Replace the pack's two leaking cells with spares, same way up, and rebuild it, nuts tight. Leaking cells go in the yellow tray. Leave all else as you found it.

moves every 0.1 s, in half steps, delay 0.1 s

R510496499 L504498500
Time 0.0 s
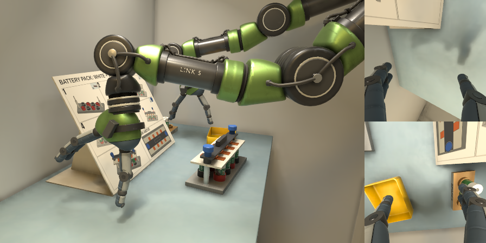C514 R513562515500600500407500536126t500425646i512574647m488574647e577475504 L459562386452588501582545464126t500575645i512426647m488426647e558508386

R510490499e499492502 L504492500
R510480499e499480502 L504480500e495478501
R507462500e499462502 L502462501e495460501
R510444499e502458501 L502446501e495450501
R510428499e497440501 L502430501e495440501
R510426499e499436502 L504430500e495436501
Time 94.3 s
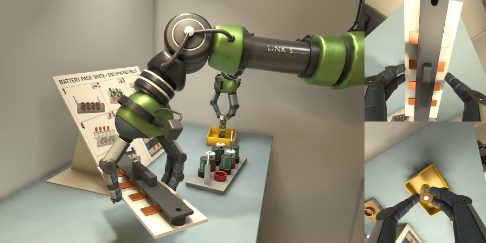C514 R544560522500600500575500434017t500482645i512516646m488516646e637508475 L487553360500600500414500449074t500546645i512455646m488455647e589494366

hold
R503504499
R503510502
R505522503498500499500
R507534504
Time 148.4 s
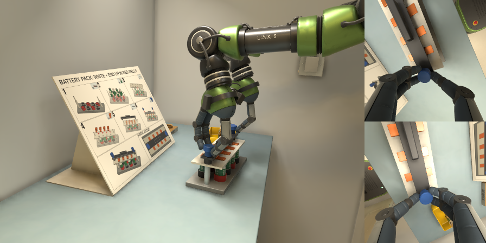C514 R543556468488598514431482570018t500481645i512515646m488516647e622477466 L520556419494598518537519409018t500518645i512484646m488483646e593479388

R499496497497662501500 L496496500498662503500
R500496500498662503500 L496496500498662503500
R500496500498664503500 L496496502498664503500
R499496502498664503500 L498496503500664504500
R499496502498664503500 L500498504500662504500
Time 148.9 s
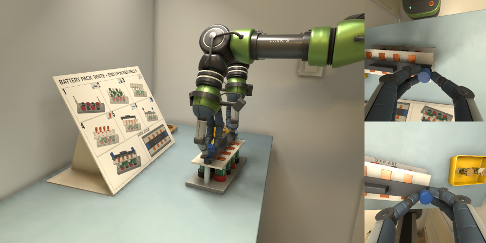C514 R543556468507598518533481592018t500481645i512515646m488516647e631485467 L520556419514598513434519427018t500518645i512484646m488483646e601486385

R501496503500662504500 L500498504501662505500
R501498503500650504500 L501498505501650505500
R501498503500632504500 L501496505501632505500
R500496500500598504500 L502498504502598504500
R500496500500558504500 L501498503501558503500
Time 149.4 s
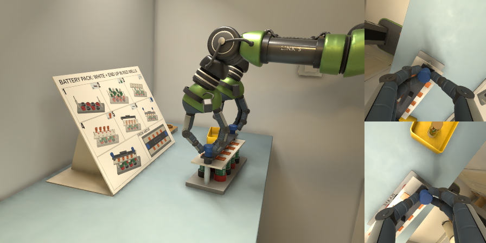C514 R543556469518598504595481523018t500481645i512515646m488516647e636489465 L519556420518598497403518514018t500518645i512484646m488483646e605490381

hold
hold
L503496499502502501500
hold
hold
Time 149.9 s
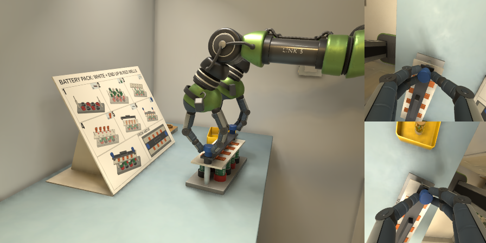C514 R543556469517598502598483512017t500481645i512515646m488516647e637490465 L519556420517598495405517526018t500518645i512484646m488483646e605491381

hold
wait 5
R502496497502496501500t500505499i500498500m500495499 L504496498500496500500t500495499i500504499m500503499
R502496497502488501500t500499500i500499500m500499500 L504496498500488500500t500501500i500501500m500501500
R502496497500468500500t500498500i500501500m500501500 L504496498500468500500t500501500i500498500m500498500
R502498497500446500500t500497500i500503500m500503500 L504496498500446500500t500502500i500497500m500497500
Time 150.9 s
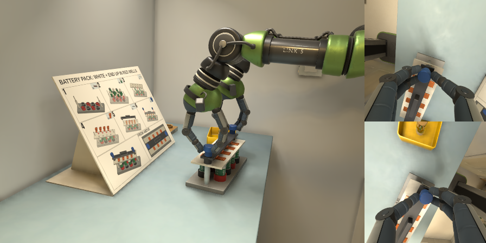C514 R543556468517598504597483518020t500479645i512516646m488517647e637490464 L519555420517598496404517520020t500520646i512484647m488482646e605491381

R503498495500412500500t500497500i500504500m500504500 L503498495500412500500t500503500i500495500m500496500
R505498496500382500500t500497500 L503498495500382500500
R505498496500362500500t500499500i500503500m500503500 L503498495500362500500t500503499
R505498496497352501500t500499500i500503500m500503500 L502498497499352502500
R504498498497350501500 L504498498497350501500t500501500i500498500m500499500
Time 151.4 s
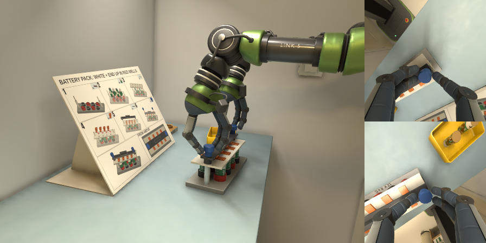C514 R543556468511598515557481580028t500476645i512521646m488522647e634487466 L520555419515598510417518447028t500524645i512479647m488479646e603488384

R505498499497348501500i500502500 L504498498497348501500m500499500
R505498499497348501500 L505496496497350501500
R507498497498348499500 L505496496497350501500m500499500
R507496500498350499500 L507496497498350499500
R507496500499350497500 L508498498498348499500
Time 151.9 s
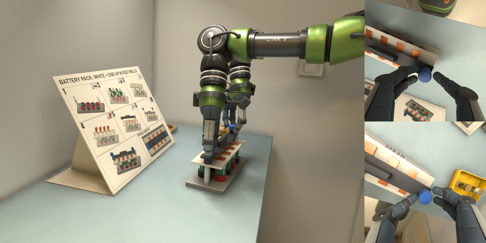C514 R543556468492598516459482589030t500476645i512523647m488523647e626480467 L520556419499598518504518402030t500524646i512477647m488477647e596481388

R508496502499350497500 L508498498498348499500
R507496500499350497500 L507496500498350499500
R506496501499350497500 L507496500498350499500
R506496501501350498500 L506496501501350498500
R507496504501348498500 L506496501501348498500
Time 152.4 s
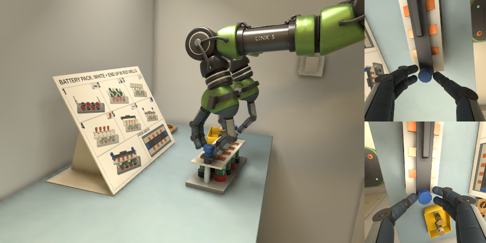C514 R543556469482598502402482510030t500476645i512523647m488523647e620474465 L520556420484598508587518454030t500524646i512477647m488477647e591476387

R505496503501348498500 L505496503501348498500
R503496502501348498500 L505496503501348498500
R503498502501350498500 L503498502501350498500
R503498502501350498500 L503498502501350498500
R502498504502350501500 L502496504501350498500
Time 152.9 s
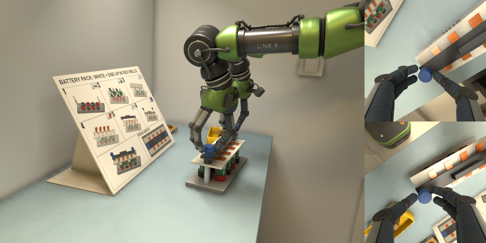C514 R543556469490598485442482420030t500476645i512523647m488523647e624478462 L520555420485598490583518552030t500524646i512477647m488477647e593480383

R502498501502348501500 L503498502501348498500
R502498501502348501500 L502496501502348501500
R500498500502348501500 L502498501502348501500
R499498502502350501500 L500498500502350501500
R500498500502350501500 L499498502502350501500
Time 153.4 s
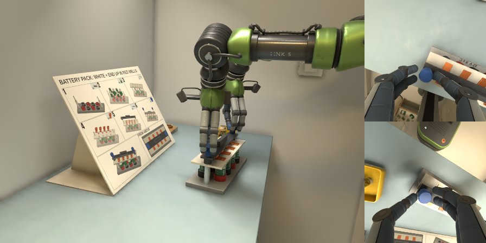C514 R543556468508598483540482410030t500476645i512523647m488523647e632486461 L520555420501598482496518598030t500524646i512477647m488477647e600487380

R500498500501352503500 L497498501501354503500
R498498499501368503500 L499498502501368503500
R500498500501390503500 L499498502501390503500
R499496502501428503500 L502498501501428503500
R502498501
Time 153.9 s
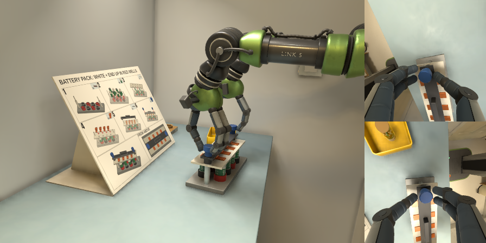C514 R542555468517598495594482472030t500476645i512523647m488523647e636489463 L519555420514598489423518562030t500524646i512477647m488477647e604490380

hold
L503498499500496500500
hold
hold
hold
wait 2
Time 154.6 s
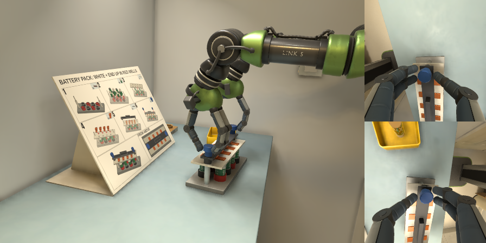C514 R542556469517598496596483478030t500476645i512523647m488523647e637490463 L519555420514598490419517557030t500524646i512477647m488477647e605491380

R504500500 L504500500
hold
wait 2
R502498501500504500500t500504500i500496500m500495499 L502498501500506500500t500496500i500504500m500504500
R502498501500514500500t500505500i500495500m500494499 L501498503500514500500t500495500i500505500m500505500
R503498502500538500500t500505500 L501498503500538500500t500495500i500505500
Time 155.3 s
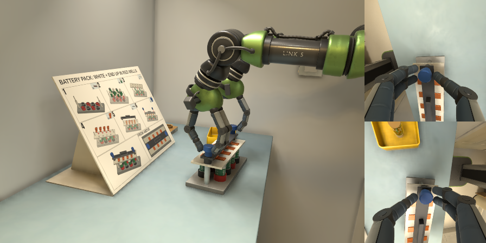C514 R543556469517598496595482476024t500479645i512520647m488520647e637490463 L519556420514598490421517559025t500522646i512480647m488480647e605490380

R504498500500568500500t500505500i500495500m500495500 L503498502500566500500t500495500i500505500m500505500
R506498501500604500500t500501500i500495500m500496500 L506498501500604500500t500499500i500505500m500505500
R508498502500632500500i500495500m500501500 L506498501500632500500i500501500m500502500
R507500504502650501500t500505498i500498499m500499499 L508498502502650501500t500495498i500502499m500501499
R507500504502658501500t500510497i500497499m500497499 L508498502503658499500t500490497i500504498m500503499
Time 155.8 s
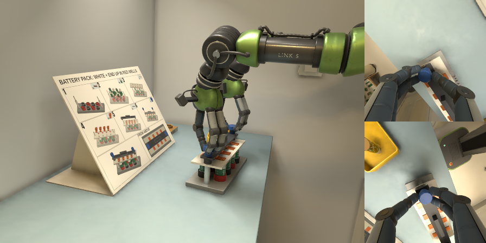C514 R543556469511598485558482421020t500479646i512515647m488518646e634488462 L520556420504598482476519595020t500521646i512483647m488484647e602488380

R506500501502660501500t500513496i500496498m500493498 L507498500503662499500t500488496i500507497m500505498
R507498500503662499500t500511496i500495498 L507498500503662499500m500506498
R508498498501662498500i500494498m500492498 L507496497501662498500i500508497
R507498497501662498500 L505496496501660498500m500507498
R507498497501662498500 L505496496501660498500
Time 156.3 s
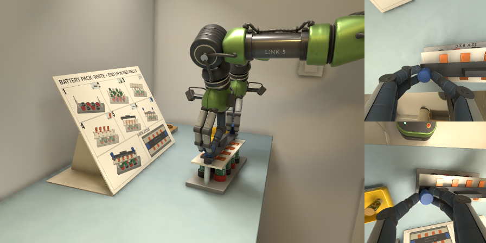C514 R544556469491598484454482413018t500482645i512516646m488517646e626481462 L520556420486598489575518563018t500518645i512484646m488484646e594481383

R505498496499662497500 L503496495499660497500i500507498
R505498496499662497500 L503496495498662499500
R503498495498660499500 L501496494498662499500
R503496495498660499500 L500496496498662499500
R502496497498662499500 L499496495497662501500
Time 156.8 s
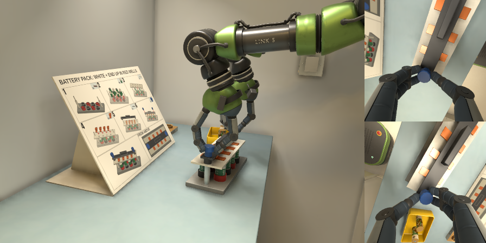C514 R544556468482598501402482502018t500481645i512516646m488517646e620475464 L520556420484598508590518461018t500518645i512484646m488484646e590476387

R500498496497662501500 L498496496497662501500
R499498497497662501500 L498496496496662502500
R499498497496662502500 L497496498498662503500
R498498499496664502500 L496498500498662503500
R498498499496664502500 L496496502498664503500
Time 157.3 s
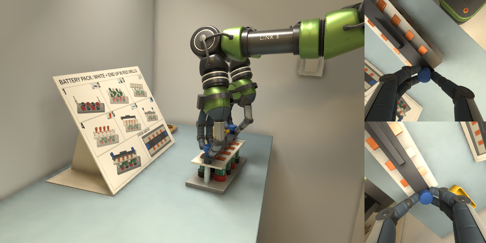C514 R543556468493598518458481589018t500481645i512515646m488517646e625479467 L520556419500598519505519402018t500518645i512484647m488484646e595480388

R499498502496664502500 L496496502498664503500
R499498502496662502500 L498496503500664504500
R499498502498662503500 L498496503500662504500
R501498503500662504500 L500496504500662504500
R501498503500660504500 L501496505501658505500
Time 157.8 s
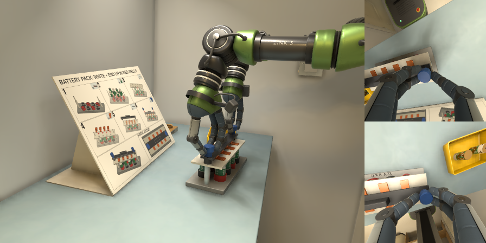C514 R543556468513598514562481576018t500481645i512515646m488516646e633487466 L519556419518598508414519453018t500519645i512484647m488484646e602488384

R501498503500642504500 L501498505501642505500
R501498503500618504500 L501498505501618505500
R501498503500578504500 L500498504501578505500
L501496503502542504500
hold
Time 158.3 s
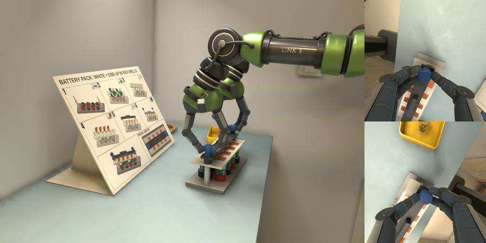C514 R543556469518598502597482514018t500481645i512515646m488516647e637490465 L519556420517598495404518524018t500519645i512484647m488484646e605490381

L502496501
hold
hold
R503498499502496501500t500505499i500497499m500497499 L502496501500496500500t500495498i500503499m500503499
R503498499502488501500t500499500i500499500m500499500 L502496501500488500500t500501500i500501500m500501500
R504498498500468500500t500498500i500502500m500502500 L503496499500468500500t500502500i500499500m500499500
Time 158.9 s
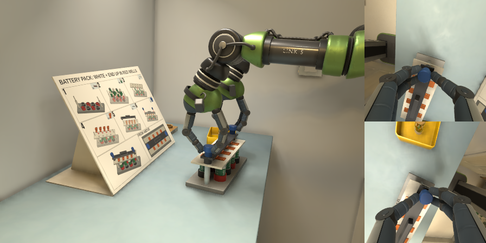C514 R543556469518598502598482512018t500481645i512515646m488517647e637490464 L519556420517598495405517525018t500519645i512483647m488483647e605490381

R504498498500444500500t500497500i500503500m500503500 L503498499500444500500t500503500i500497500m500497500
R504498498500410500500t500497500i500504500m500505500 L502498497500410500500t500504500i500496500m500496500
R505498496500382500500t500497500i500504500 L503498495500382500500t500504500i500496500m500496500
R505498496499362502500 L503498495499362502500i500497500
R503498495497352501500 L503498495499354502500t500501500i500497500m500497500
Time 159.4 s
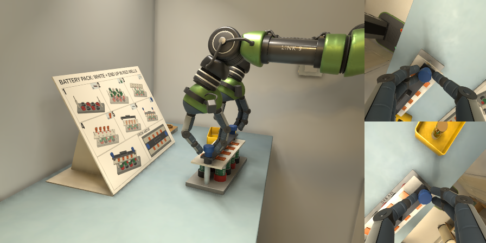C514 R543556468515598512579481559027t500476646i512520647m488521647e635488466 L520556420518598505405518474028t500524646i512479647m488479647e604489383

R502496497497350501500t500501500i500502500m500502500 L504498498499350502500
R504496498497348501500t500501500i500502500 L504496498497350501500
R505496499497350501500m500501500 L505498496497348501500
R508498498498350499500 L505496496497348501500
R507498500498350499500i500501500 L507498497498348499500
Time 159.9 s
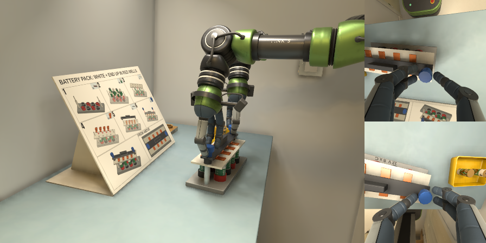C514 R543556468497598518489482598029t500476646i512522647m488523647e628482467 L520556420505598517474518405031t500525646i512477647m488477647e597482387

R507496500498348499500 L508496498498350499500
R506496501499348497500 L508496498498350499500
R507496500499350497500 L507496500498350499500
R506496501499350497500 L507496500499350497500
R506496501501350498500 L507498500501350498500
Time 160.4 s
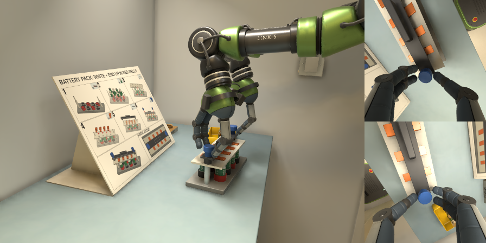C514 R543556469483598507410482540030t500476646i512523647m488523647e620475466 L520556420487598512569518430031t500525646i512477647m488477647e591476388

R507496504501348498500 L506496501501350498500
R505496503501348498500 L506496501501348498500
R505496503501348498500 L505496503501348498500
R503498502501350498500 L503496502501348498500
R503498502503350499500 L503498502501350498500
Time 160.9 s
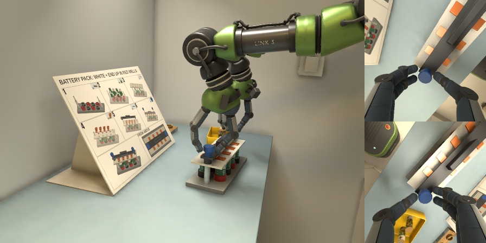C514 R543556469486598489421482442030t500476646i512523647m488523647e622477463 L520556420483598496595518524031t500525646i512477647m488477647e591478384

R501498503502350501500 L502498504501350498500
R502498501502348501500 L502498504500350500500
R502498501502348501500 L501498503502348501500
R500498500502348501500 L502498501502348501500
R500498500502350501500 L500498500502348501500
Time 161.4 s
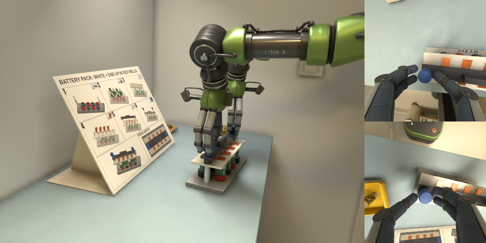C514 R543556469502598482511482402030t500476646i512523647m488523647e631485461 L520556420495598482527518595031t500525646i512477647m488477647e598486381

R500498500502350501500 L500498500502350501500
R500498500501354503500 L498498499502354501500
R498498499501368503500 L500498500501368503500
R500498500501390503500 L499496502501390503500
R499498502501428503500 L501498503501428503500
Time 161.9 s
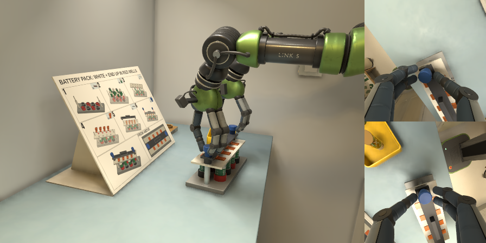C514 R543556468517598492588482456030t500476646i512523647m488523647e636489463 L519556420512598487435518574031t500525646i512477647m488477647e604490380

hold
R502498501499486502500
R503498499
hold
hold
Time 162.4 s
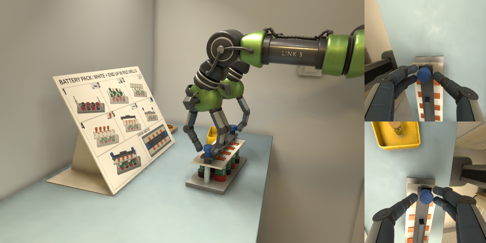C514 R543556469517598496596483478030t500476646i512523647m488523647e637490463 L519556420514599490420517557031t500525646i512477647m488477647e605490380

R503498499500504500500t500505500i500495500m500495500 L503498499500504500500t500495500i500506500m500506500
R503498499500514500500 L503498499500512500500
R504498500500536500500t500505500i500495500m500495500 L504498500500536500500t500495500i500506500
R504498500500564500500t500505500i500495500m500495500 L504498500500564500500t500495500i500506500m500506500
R505498503500596500500t500500499i500495500m500495500 L506498501500598500500t500497500i500501500m500501500
R507500504500624500500i500499500m500494500 L506498501500624500500t500488495i500510496m500509496
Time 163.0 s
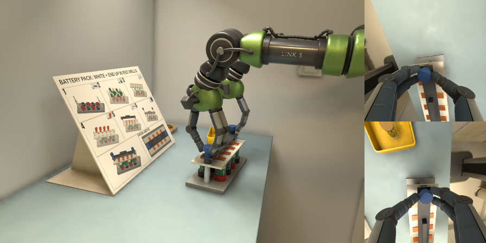C514 R543556469516598492589482457020t500480646i512518647m488517647e636489463 L519556420512598487434518573020t500520646i512483647m488483647e604490380

R507500504500640500500t500508497i500496498m500495498 L507498500500640500500t500476488i500519491m500518492
R507498504503648499500t500521492i500487495m500487495 L509498501503648499500t500468481i500525488m500525488
R506498501503650499500t500532484i500478490m500479489 L507496500503650499500
R507496500503652499500t500533482i500476488m500475487 L508496498503652499500t500470483
R508496498503652499500m500474487 L508496495501652498500i500524489
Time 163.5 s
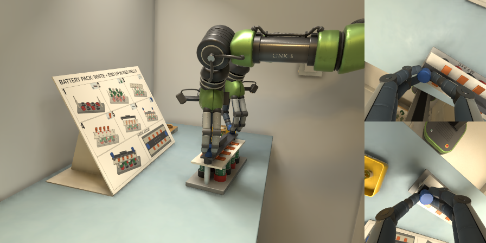C514 R543556469503598482515482403016t500482644i512515646m488516647e630484461 L520556421496598482522518596015t500517644i512485646m488484646e598485381

R508496498501652498500 L508496495501652498500
R507496497501650498500t500531484 L506496494499650497500
R507496497500650500500 L504496493499650497500
R505496496500650500500 L503496495499650497500
R505496496500652500500 L501496494498652499500
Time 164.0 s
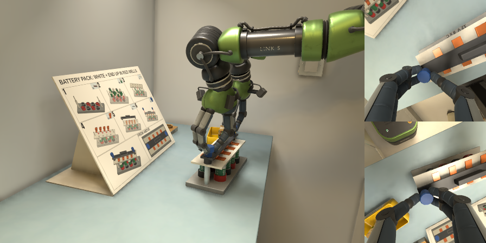C514 R544556469486598489424482438015t500483644i512515646m488516647e622477463 L521556420483598495594518529015t500517644i512485646m488485646e591478385

R503496495498652499500 L501496494498652499500
R503496495498648499500 L501496494498648499500
R502496497498632499500 L501496494498634499500
R502496497498612499500 L500494496497614501500
R501496498498586499500 L500494496497588501500
